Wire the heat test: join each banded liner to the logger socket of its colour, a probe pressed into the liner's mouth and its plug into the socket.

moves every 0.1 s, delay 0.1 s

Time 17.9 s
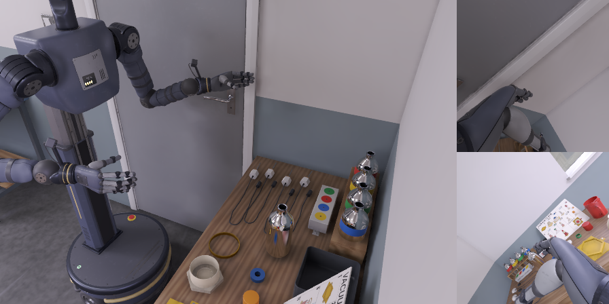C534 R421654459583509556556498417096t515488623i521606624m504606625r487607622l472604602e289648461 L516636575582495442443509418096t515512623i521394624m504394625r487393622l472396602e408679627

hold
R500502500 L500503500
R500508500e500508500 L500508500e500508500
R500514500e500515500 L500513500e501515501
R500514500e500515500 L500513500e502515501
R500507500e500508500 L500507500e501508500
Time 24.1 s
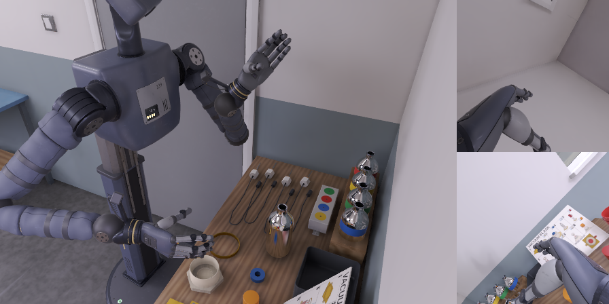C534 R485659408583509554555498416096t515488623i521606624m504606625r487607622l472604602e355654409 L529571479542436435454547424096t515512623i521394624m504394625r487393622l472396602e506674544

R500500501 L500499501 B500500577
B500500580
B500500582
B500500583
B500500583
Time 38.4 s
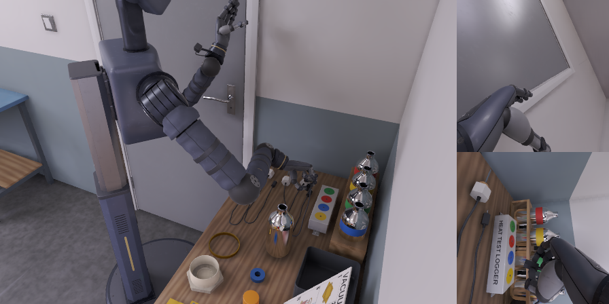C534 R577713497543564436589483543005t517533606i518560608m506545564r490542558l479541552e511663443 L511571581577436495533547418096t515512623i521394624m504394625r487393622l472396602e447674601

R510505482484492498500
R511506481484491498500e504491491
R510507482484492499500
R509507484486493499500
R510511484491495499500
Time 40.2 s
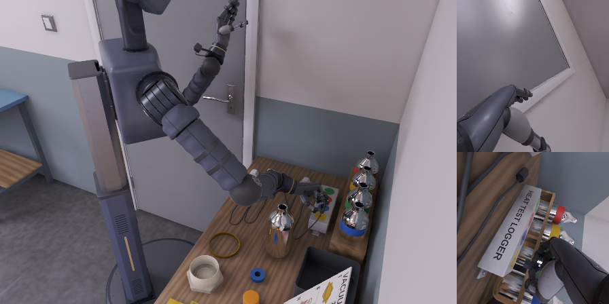C534 R587723481556540428580498561005t517533606i518561608m506545564r490542558l479541552e511661439 L510571580577436495533547418096t515512623i521394624m504394625r487393622l472396602e447674601

R500506501
R500505500
R499505500
R499504500
R500504500
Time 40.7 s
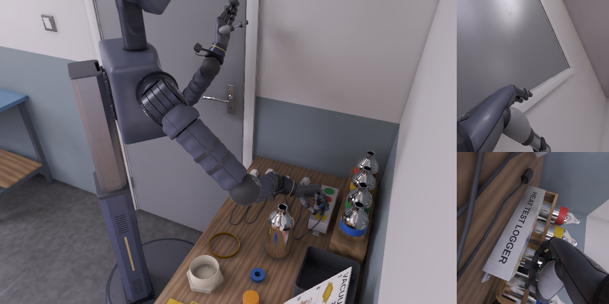C534 R587725481556540428580497561005t517533606i518561608m506545564r490542558l479541552e510662441 L510571580577436495533547418096t515512623i521394624m504394625r487393622l472396602e447674601

Rt501503498i501494497r500500499
Rt501504498m500500499
Rt501505498i501493497r500501499l500501499
Rt502506497i501492496m500500499r500501499
Rt502507497
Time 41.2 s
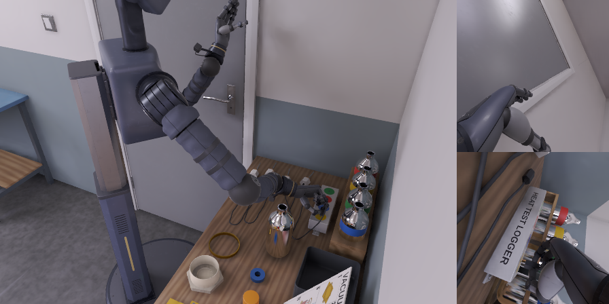C534 R588726481556540428580497561005t516533606i518560608m506545564r490543557l478542551e510662441 L510571581577436495533547418096t515512623i521394624m504394625r487393622l472396602e447674601

Ri501491496
hold
Rt502508496
Rt502511495i502489495
R499503499t504519489i504482489m500500501r500500501l500499501
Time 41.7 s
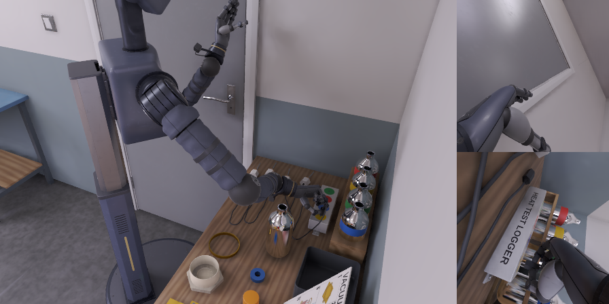C534 R588726481556540428580497561005t516533606i518559607m506545563r490543556l478542551e510662441 L510571581577436495533547418096t515512623i521394624m504394625r487393622l472396602e447674601

R499505499t505526482i506476482
R498507498t505527481m500501500r499500500
R496510498t505528481i506476482m500500499r500500499l500501499
R496510498
R495513497i506475482m500500499
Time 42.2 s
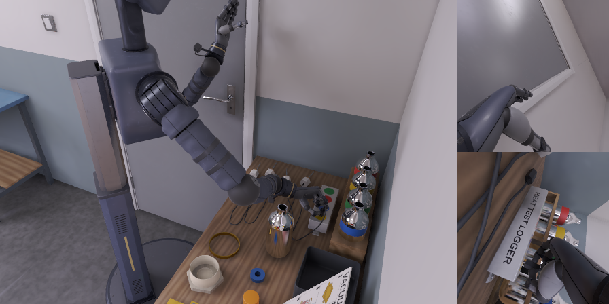C534 R587727481557539428580497561003t516534606i518559608m506545563r490543556l478542551e510663441 L510571581577436495533547418096t515512623i521394624m504394625r487393622l472396602e447674601

R495515496
R495517495
R494519495
R494519494
R494516494t507523484i507471478
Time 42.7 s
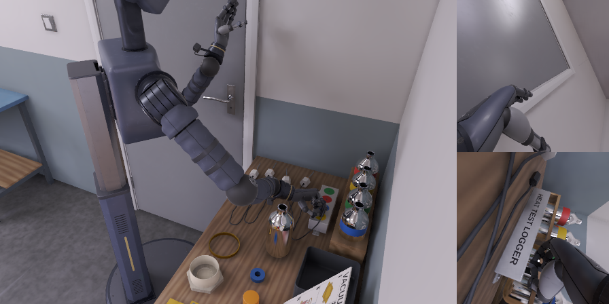C534 R586730480557539428579496561001t514538604i517563609m506545563r490543556l478542551e509664442 L510571581577436495533547418096t515512623i521394624m504394625r487393622l472396602e447674601

R495513494
R498504496e503497498
R501498497
R502495499
R503493500
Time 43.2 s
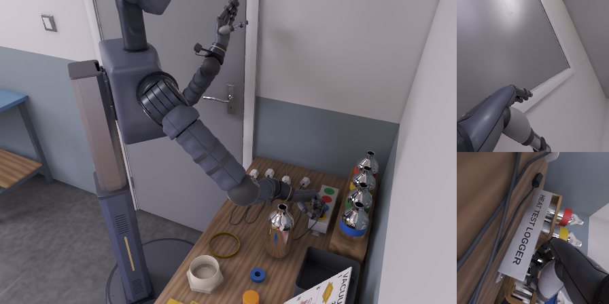C534 R586730480556540428579498561001t517539604i517564609m506545563r490543556l478542551e510663442 L511572581577436495533547418096t515512623i521394624m504394625r487393622l472396602e447674601

R503493499
R503494499
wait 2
R503495499t502517489i505476485
Rt500506497i501491496
R503496500t500499500i500501500
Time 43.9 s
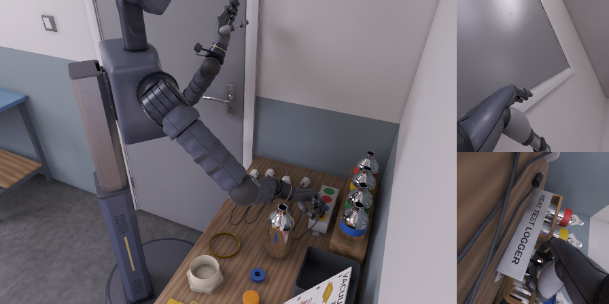C534 R586730481556540428579498561002t518537605i518563609m506545563r490543556l478542551e510663442 L511571581577436495533547418096t515512623i521394624m504394625r487393622l472396602e447674601

Rt500499500i500503500
R502496499t500497501i500504500
R501497500t499497501i499505500
R497496504t498488502i499508499m500499505r500499502l501498503
R492494509t498487502i499506499m500498507r500498506l501497505
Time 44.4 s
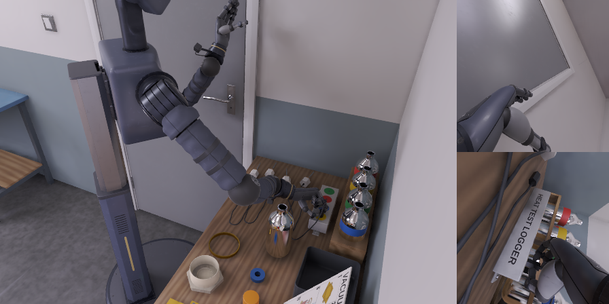C534 R586728482556540428579498561015t517528606i517571609m506544565r490542558l478541552e510663442 L511571580577436495533547418096t515512623i521394624m504394625r487393622l472396602e447674601

R488488514i500503499m500498507r500499504l500499503
R486482516t500497499i500500499m500500506l501499505
R487479515t500500499m500500504r500500502
R490479512m500501503l501499504
R493481510m500500502r500500502
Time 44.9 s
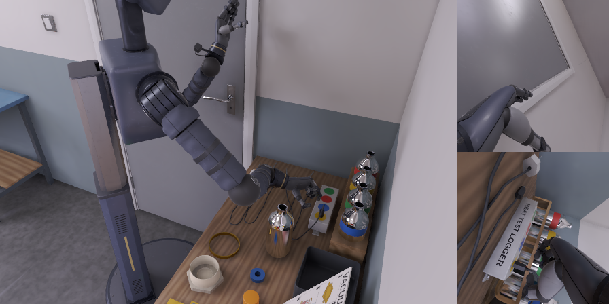C534 R579718489556540428579497561021t517522606i517572608m506544573r490541563l479539559e510662441 L511571581577436495533547418096t515512623i521394624m504394625r487393622l472396602e447674601

R494484508r500500502
R496491504r500500502
R499497501
Rr500499501
Rr500499501
hold
